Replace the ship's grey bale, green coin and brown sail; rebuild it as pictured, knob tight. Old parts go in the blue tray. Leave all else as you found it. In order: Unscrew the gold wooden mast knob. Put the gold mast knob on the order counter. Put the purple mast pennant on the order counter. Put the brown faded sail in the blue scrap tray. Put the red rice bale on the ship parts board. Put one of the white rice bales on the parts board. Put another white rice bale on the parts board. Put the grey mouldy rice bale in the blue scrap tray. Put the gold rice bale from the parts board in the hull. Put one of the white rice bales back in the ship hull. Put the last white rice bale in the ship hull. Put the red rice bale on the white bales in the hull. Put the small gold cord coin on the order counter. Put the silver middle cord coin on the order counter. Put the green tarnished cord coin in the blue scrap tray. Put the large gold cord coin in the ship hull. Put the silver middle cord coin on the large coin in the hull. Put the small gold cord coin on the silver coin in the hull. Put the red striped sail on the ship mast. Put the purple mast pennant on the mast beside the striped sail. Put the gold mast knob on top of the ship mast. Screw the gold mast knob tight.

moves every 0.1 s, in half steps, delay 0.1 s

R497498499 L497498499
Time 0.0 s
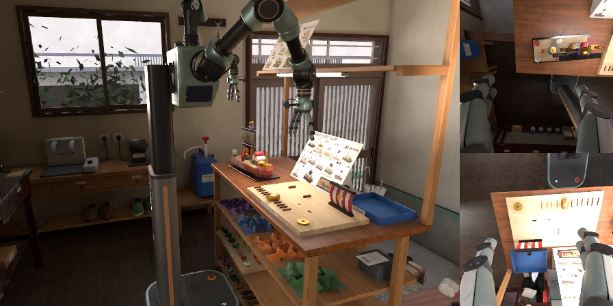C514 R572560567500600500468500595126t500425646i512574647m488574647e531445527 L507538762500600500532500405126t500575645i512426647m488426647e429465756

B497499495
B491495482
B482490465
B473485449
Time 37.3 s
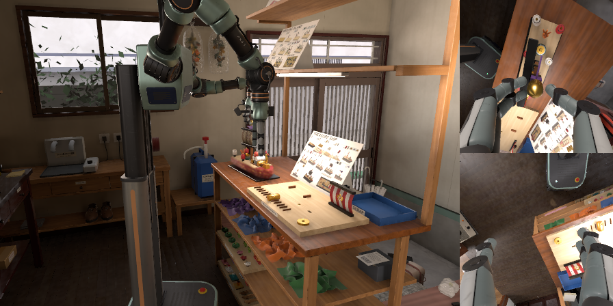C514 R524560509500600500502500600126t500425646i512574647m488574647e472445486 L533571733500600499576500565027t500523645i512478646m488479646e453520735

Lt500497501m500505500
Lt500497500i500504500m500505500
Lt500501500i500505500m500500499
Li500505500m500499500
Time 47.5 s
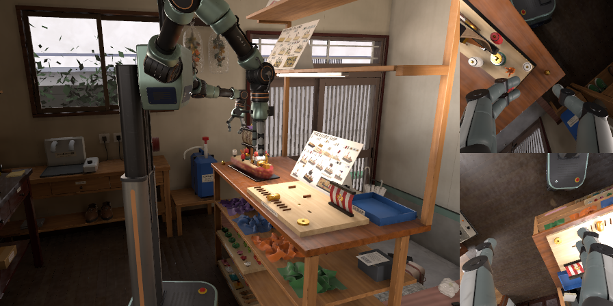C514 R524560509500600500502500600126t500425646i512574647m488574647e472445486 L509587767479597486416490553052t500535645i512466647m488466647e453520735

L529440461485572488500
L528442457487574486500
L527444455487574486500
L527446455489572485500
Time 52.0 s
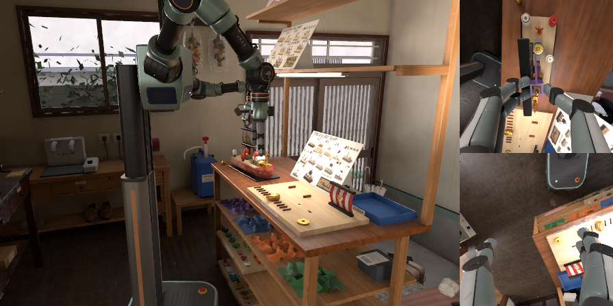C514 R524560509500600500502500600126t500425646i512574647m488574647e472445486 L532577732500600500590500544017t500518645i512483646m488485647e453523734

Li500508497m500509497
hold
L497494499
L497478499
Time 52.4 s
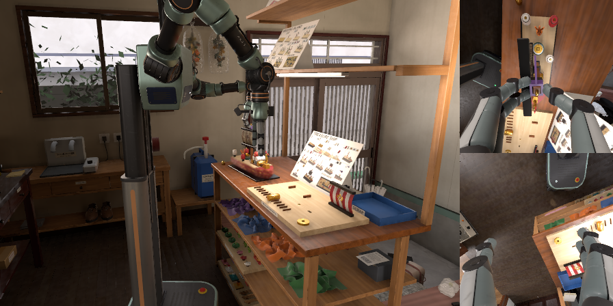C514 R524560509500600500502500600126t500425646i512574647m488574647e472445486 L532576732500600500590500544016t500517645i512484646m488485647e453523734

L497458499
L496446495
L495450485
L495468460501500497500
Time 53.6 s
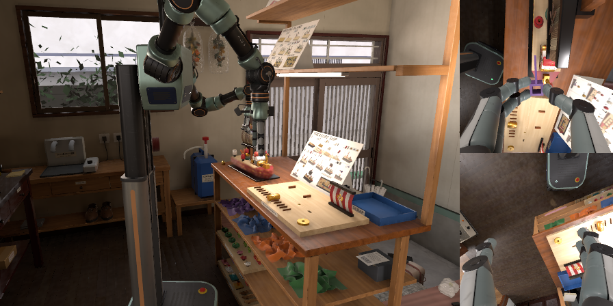C514 R524560509500600500502500600126t500425646i512574647m488574647e472445486 L532584697506600503590493544016t500517645i512484646m488485647e455551715

L497584434
L497586440
L497590442
L496592444500500500500
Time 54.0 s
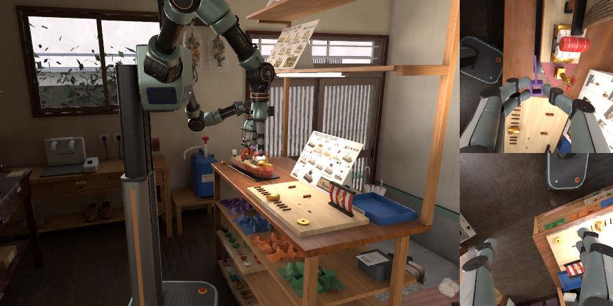C514 R524560509500600500502500600126t500425646i512574647m488574647e472445486 L532603684506600503590494544016t500517645i512484646m488485647e452566692

L496590451499500503500
L497592454497500503500
L498596456497498505500
L497596465497498505500
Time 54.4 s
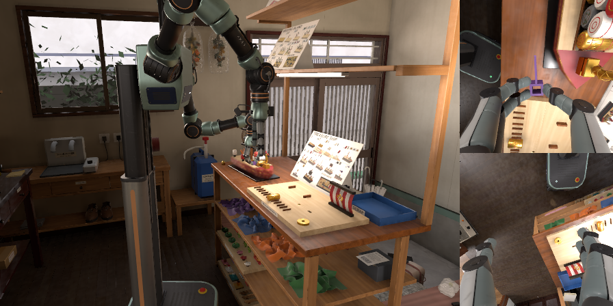C514 R524560509500600500502500600126t500425646i512574647m488574647e472445486 L531623673502600501590497544016t500517645i512484646m488485647e450571676

L497594472497500505500
L497584484
L498572494498500501500
L498550501
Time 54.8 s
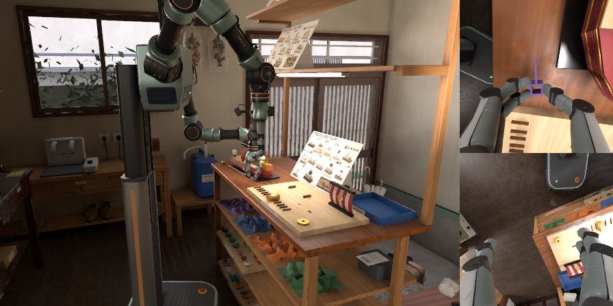C514 R524560509500600500502500600126t500425646i512574647m488574647e472445486 L531641669499600500590501544016t500517645i512484646m488485647e452572669

L498532501
L498514501
L498504501
hold
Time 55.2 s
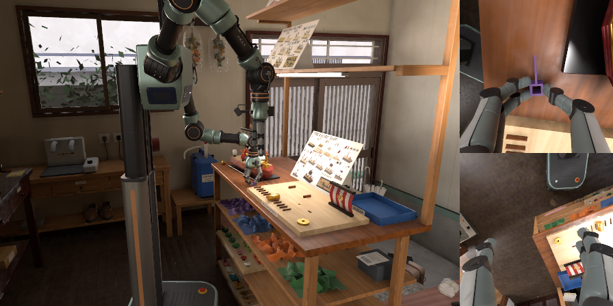C514 R524560509500600500502500600126t500425646i512574647m488574647e472445486 L531646669500600500590501544016t500517645i512484646m488485647e453572669

hold
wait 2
L499500504
hold
hold
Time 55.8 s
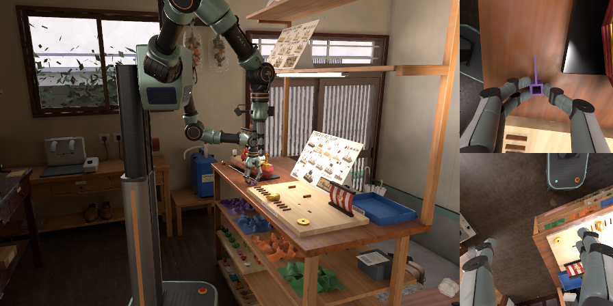C514 R524560509500600500502500600126t500425646i512574647m488574647e472445486 L531646669500600500590500544016t500517645i512484646m488485647e453572669

hold
Lt500494498i500504499m500504499
Lt500499500i500501500m500501500
Lt500502500i500499500m500499500
Lt500503500i500497500m500497500
Lt500504500i500496500m500496500
Lt500508500i500492500m500490500
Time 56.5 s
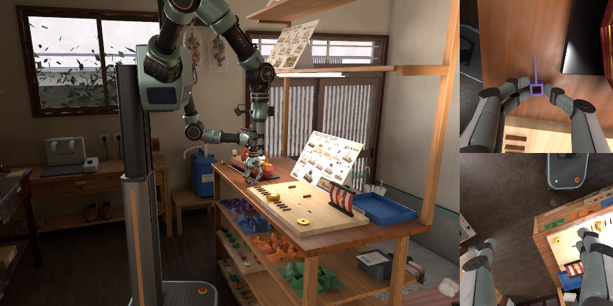C514 R524560509500600500502500600126t500425646i512574647m488574647e472445486 L531646669500600500590500544021t500520645i512481646m488483647e453572669

Lt500515500i500485500m500483500
Lt500512500m500486500
hold
hold
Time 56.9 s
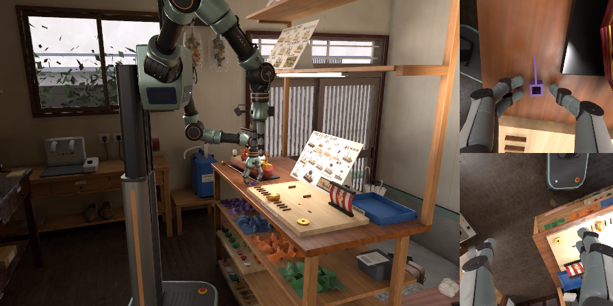C514 R524560509500600500502500600126t500425646i512574647m488574647e472445486 L531646670500600500590500544048t500533646i512468647m488468647e453572669

Lt500501500
hold
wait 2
L498484501
L498460501
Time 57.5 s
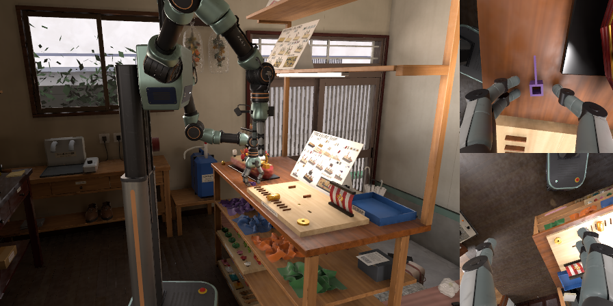C514 R524560509500600500502500600126t500425646i512574647m488574647e472445486 L531645669500600500590500544051t500535646i512466647m488466647e453572669

L497432505
L500410513
L503398527
L505394540497500499500
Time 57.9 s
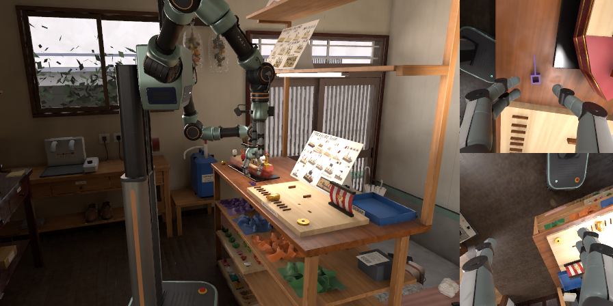C514 R524560509500600500502500600126t500425646i512574647m488574647e472445486 L531628672500600500590500544052t500535646i512466647m488466647e452572674

L508396550
L511402558
L513404563
L512408566
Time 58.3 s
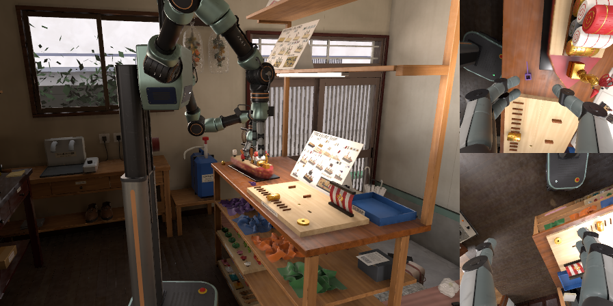C514 R524560509500600500502500600126t500425646i512574647m488574647e472445486 L534607683501600499590500544052t500535646i512466647m488466647e456566690

L511408570
L510412573
L509416577
L505418583
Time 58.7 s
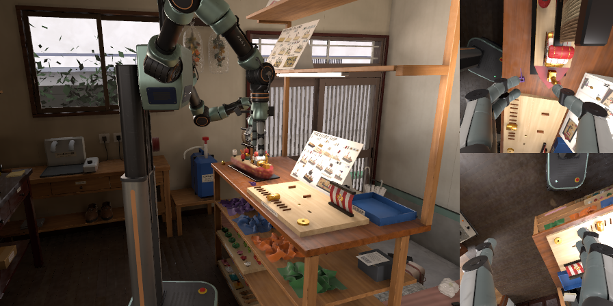C514 R524560509500600500502500600126t500425646i512574647m488574647e472445486 L537589699501600499590500544052t500535646i512466647m488466647e461554709

L499426585
L494430589
L485436594
L476448591503502501500
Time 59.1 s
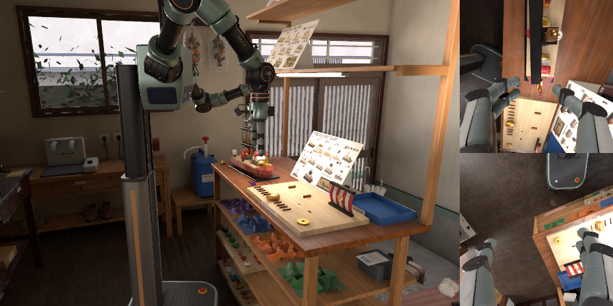C514 R524560509500600500502500600126t500425646i512574647m488574647e472445486 L536574717501600498590500544052t500535646i512466647m488466647e459535727

L471462584
L473478564
L479490537
L488496515
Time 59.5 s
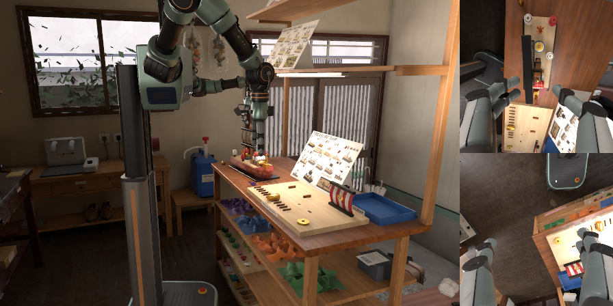C514 R523560509500600500502500600126t500425646i512574647m488574647e472445486 L531569731500600500590500544052t500535646i512466647m488466647e452516737

hold
L497498499
hold
L493510498
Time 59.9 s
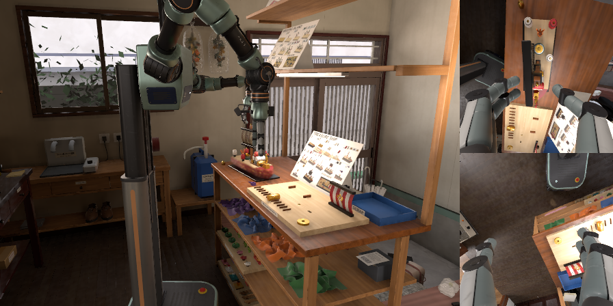C514 R524560509500600500502500600126t500425646i512574647m488574647e472445486 L531569731500600500590500544052t500535646i512466647m488466647e452515737

L487532494
L487546494
L491550497
L496538499
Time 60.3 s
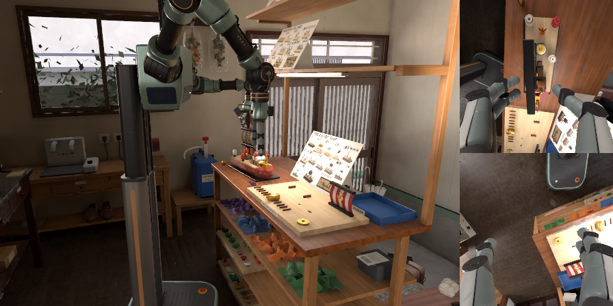C514 R523560509500600500502500600126t500425646i512574647m488574647e472445486 L530578731500600500590500544052t500535646i512466647m488466647e450518736

L497518499
hold
hold
hold
hold
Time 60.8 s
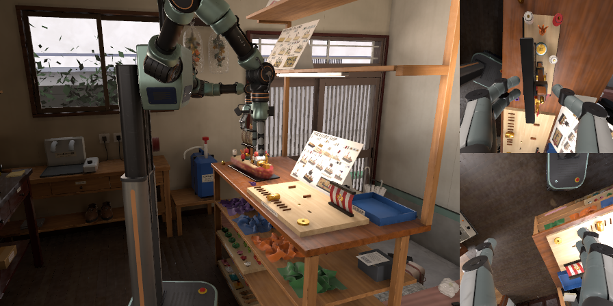C514 R524560509500600500502500600126t500425646i512574647m488574647e472445486 L530580731500600500590500544052t500535646i512466647m488466647e450521735

hold
L495496497
hold
hold
hold
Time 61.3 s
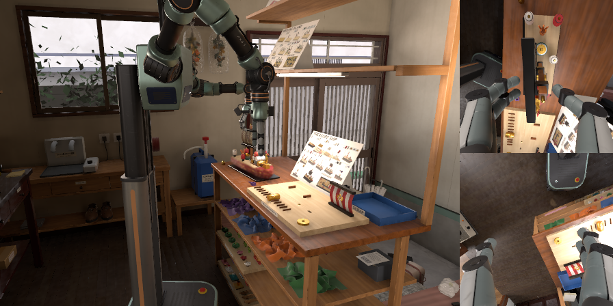C514 R524560509500600500502500600126t500425646i512574647m488574647e472445486 L530580731500600500590500544052t500535646i512466647m488466647e450520736

Lt500495500i500505500m500506500
hold
Lt500495500i500505500
Lt500495500i500505500m500506500
Lt500495500i500505500m500506500
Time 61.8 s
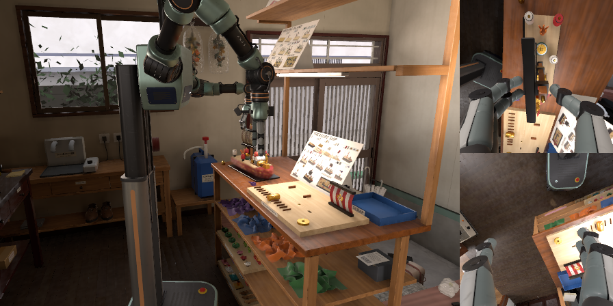C514 R524560509500600500502500600126t500425646i512574647m488574647e472445486 L530580731500600500590500544041t500529646i512471647m488472647e450520736

Lt500495500i500505500m500506500
Lt500499500i500505500m500503500
Lt500496499i500502500m500504499
Lt500489496i500506498m500508497
Lt500483494i500510497m500512496
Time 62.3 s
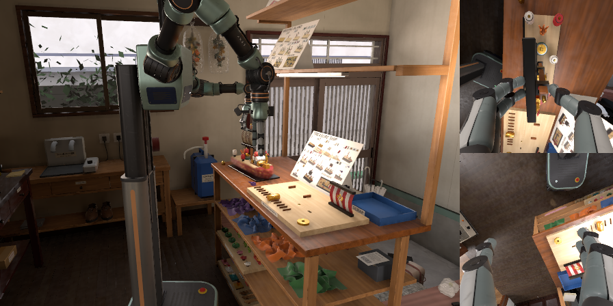C514 R524560509500600500502500600126t500425646i512574647m488574647e472445486 L530580731500600500590500544035t500527646i512474647m488476647e450520736

Lt500482494i500512496m500513496
Lm500514496
hold
hold
L497486497
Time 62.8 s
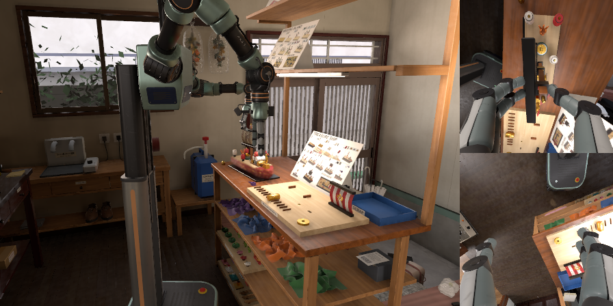C514 R524560509500600500502500600126t500425646i512574647m488574647e472445486 L530580731500600500590500544033t500526645i512475646m488476647e450520735

L497464497
L496440499
L496422501
L496410499
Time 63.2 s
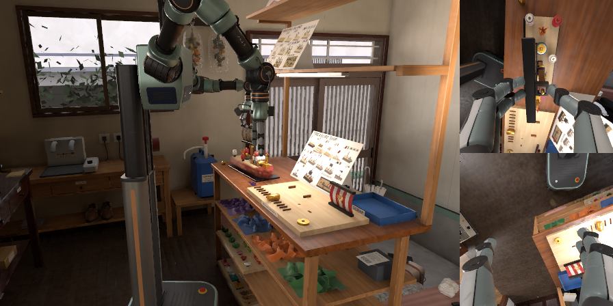C514 R524560509500600500502500600126t500425646i512574647m488574647e472445486 L530572730500600500590500544033t500526645i512475646m488476647e450509739

L496406499
L495406497
L495408497500500500500
L493416498e497444499
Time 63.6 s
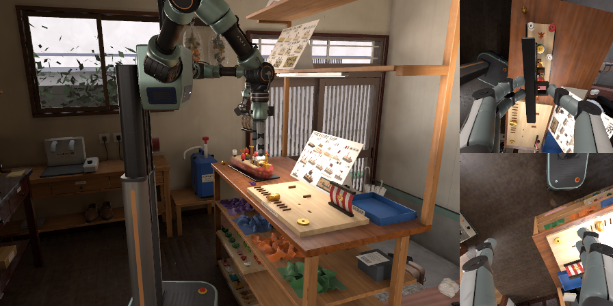C514 R524560509500600500502500600126t500425646i512574647m488574647e472445486 L530553730500600500590500544033t500526645i512475646m488476647e451492740

L493428498498498501500
L492460484495494504500
L491500461492490507500
L492540446494484506500
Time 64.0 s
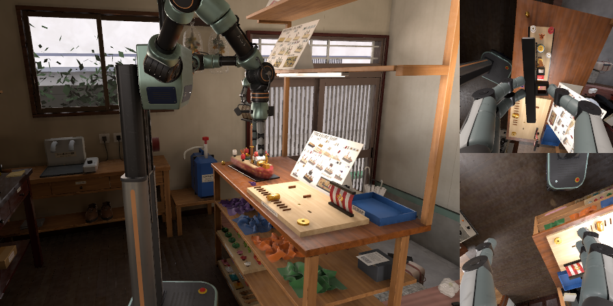C514 R524560509500600500502500600126t500425646i512574647m488574647e472445486 L529541728498600498589503546033t500526645i512475646m488476647e452476738

L494572445499480504500
L498590456506480500500
L499596471513480496500
L499582479516482492500
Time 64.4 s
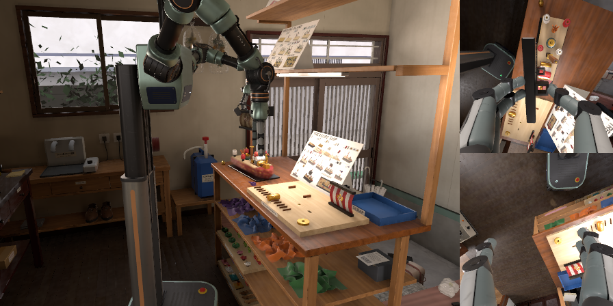C514 R524560509500600500502500600126t500425646i512574647m488574647e472445486 L529557718496600500581504558033t500526645i512475646m488476647e461468734

L497556484516488492500
L496530489513494494500
L496512493
L497500499
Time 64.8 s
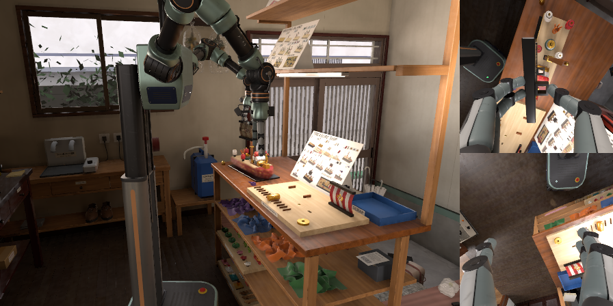C514 R524560509500600500502500600126t500425646i512574647m488574647e472445486 L529569715500600510576494564033t500526645i512475646m488476647e467464731

hold
hold
hold
hold
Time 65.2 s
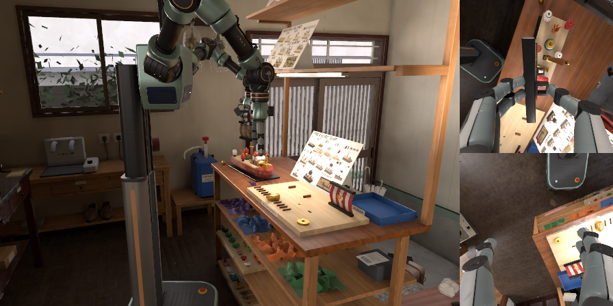C514 R524560509500600500502500600126t500425646i512574647m488574647e472445486 L529569715500600510577494564033t500526645i512475646m488476647e467464731

B503496494
B508490483
B514482469
B520475458
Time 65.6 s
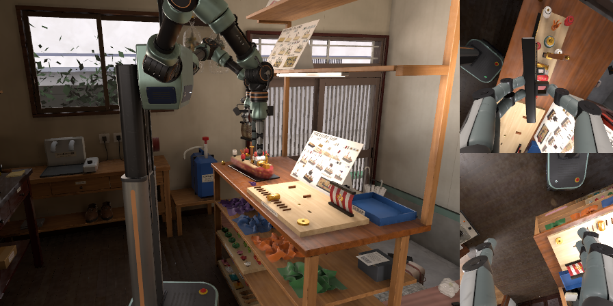C514 R522559505500600500505500600126t500425646i512574647m488574647e470445480 L534569711501600509578494562033t500526645i512475646m488476647e476464725

B525468447
B529462438
B531458431
B534453424
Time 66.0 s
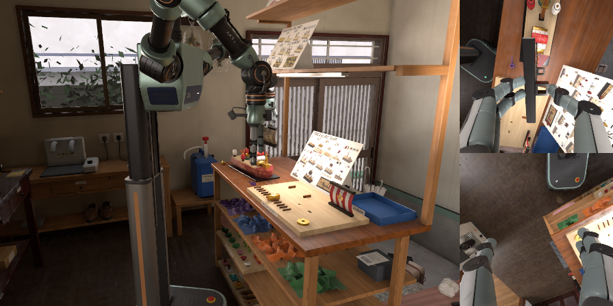C514 R516560474500600500521500598126t500425646i512574647m488574647e459445457 L561569676502600509587494548033t500526645i512475646m488476647e508463698

B534452421
B535450418
B534453422
L491496505499498498500 B534453423
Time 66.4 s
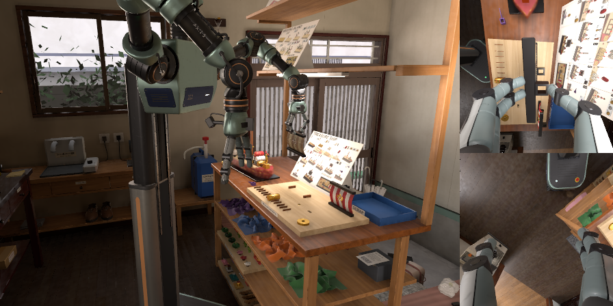C514 R498560435500600501543500590126t500425646i512574647m488574647e437445432 L588569620504600509596494527033t500526645i512475646m488476647e541464655

B531458430
B527462437
B524467445
B520473454
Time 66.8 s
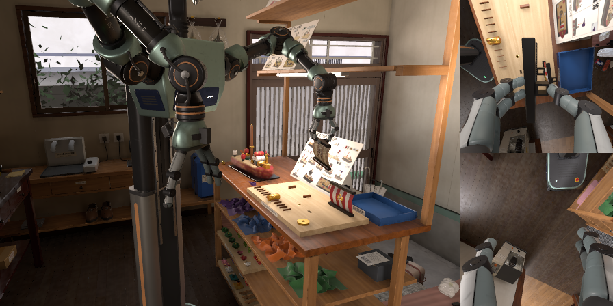C514 R474560405500600501560499580126t500425646i512574647m488574647e416445415 L599568569506599508599493508033t500526645i512475646m488476647e560465615

B515481467
B510489480
hold
hold
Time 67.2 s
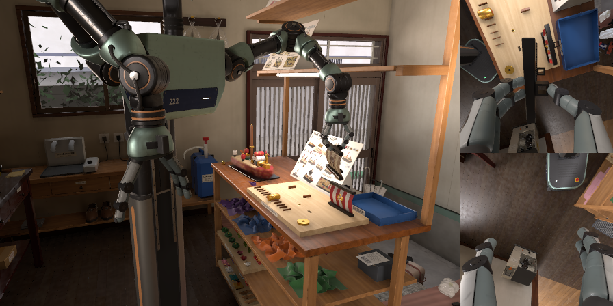C514 R463560393500600501567499574126t500425646i512574647m488574647e408445410 L602569546507599508600494499033t500526645i512475646m488476647e565465600

hold
hold
hold
hold
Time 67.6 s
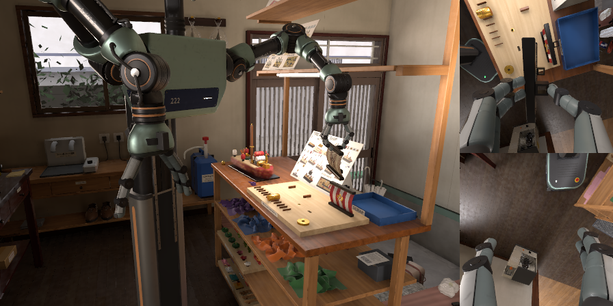C514 R463559396500600500567500574126t500425646i512574647m488574647e409445411 L601568549507600507600493500033t500526645i512475646m488476647e565465600

hold
hold
hold
hold
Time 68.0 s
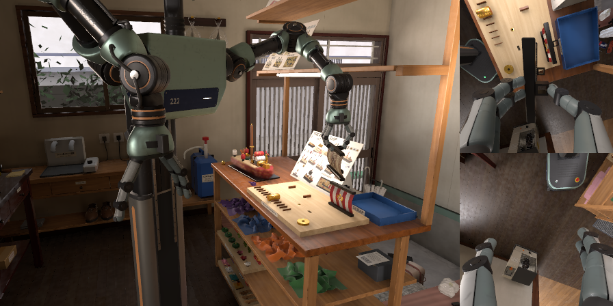C514 R463560394500600500567500574126t500425646i512574647m488574647e409445411 L602569547507599508600494499033t500526645i512475646m488476647e565465600

L499500504
L513510508502498493500
L532526513506494485500
L551540521508492478500
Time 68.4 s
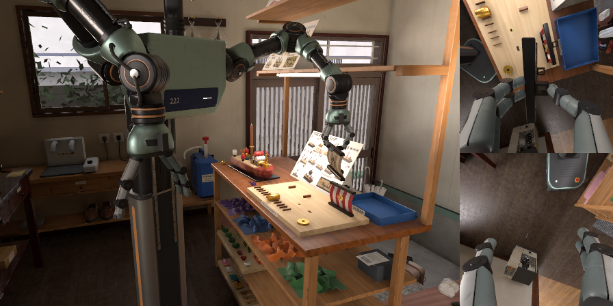C514 R463560395500600500567500574126t500425646i512574647m488574647e409445411 L604570549510599508600490501033t500526645i512475646m488476647e566464598

L565550529507490472500
L570556533507490470500
L573560535504490469500
L572560533504490469500
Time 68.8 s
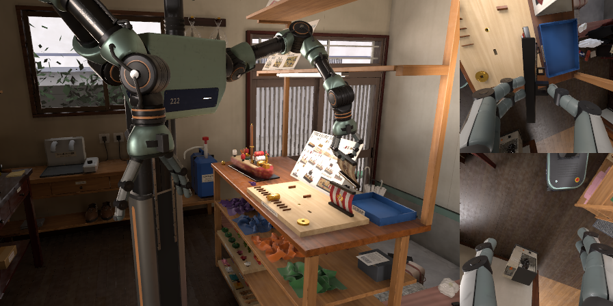C514 R463560395500600500567500574126t500425646i512574647m488574647e409445411 L618582555527595515596472506033t500526645i512475646m488476647e572467587

L572562533504490469500
L572562531504490467500
L561554526501492472500
L535530516501496483500
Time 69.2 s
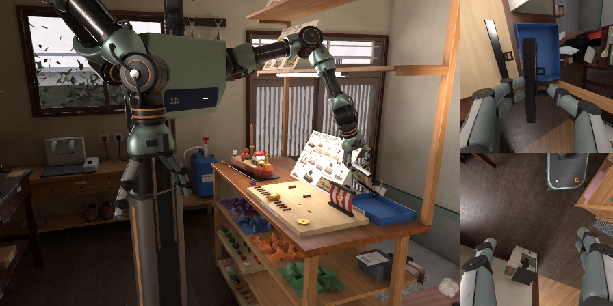C514 R463560395500600500567500574126t500425646i512574647m488574647e409445411 L634595561546586520586451512033t500526645i512475646m488476647e577476573

hold
L497496503
hold
hold
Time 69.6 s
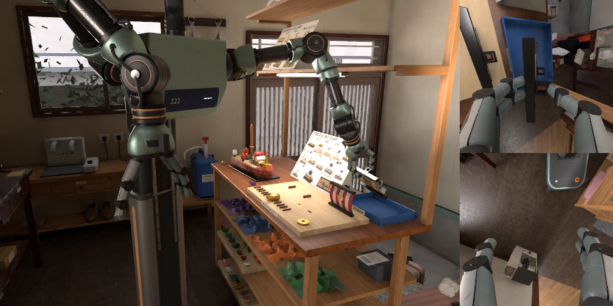C514 R463560395500600500567500574126t500425646i512574647m488574647e408445411 L637598562550584520584447513033t500526645i512475646m488476647e578477571

L501498502
L503496503
L503490509499500498500
L505486515
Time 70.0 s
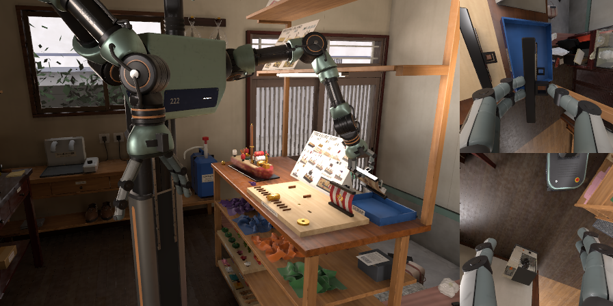C514 R463560395500600500567500574126t500425646i512574647m488574647e409445411 L638597563550584521584447513033t500526645i512475646m488476647e578477573

L506482519497500499500
L510480522497500497500
L511478526499498496500
L514476529499498496500
